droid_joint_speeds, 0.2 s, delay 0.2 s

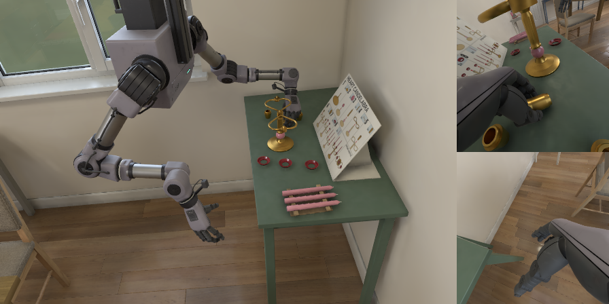R joints -46 12 132 0 -60 100, 242 -297 70, 36 55 -75, 26 -84 -48, 96, tips 15 -12 123, 26 105 124, 5 106 125, -16 106 122, -40 102 103. L joints 11 35 72 74 -90 -71, 397 417 22, -24 -11 -97, -43 90 0, 27, tips 15 -25 125, 22 -67 126, 5 -68 126, -11 -40 64, -27 -38 58. Torso joints 520. Base. Camera 569 -1062 1033, -25 74 -62, 97 24 -10

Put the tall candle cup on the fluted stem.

[0.00, 0.02, 0.00, 0.00, 0.00, 0.01, 0.00, 0.000, 0.000, 0.000, 0.000, 0.000, 0.000, 0.000, 0.000, 0.000, 0.000, 0.000, 0.000, 0.000, 0.000, 0.000, -0.08, 0.19, 0.39, 0.11, 0.02, 0.28, 0.88, 0.000, 0.000, 0.000, 0.000, 0.000, 0.000, 0.000, 0.000, 0.000, 0.000, 0.000, 0.000, 0.000, 0.000, -0.008, 0.000, 0.000, 0.000, 0.00]
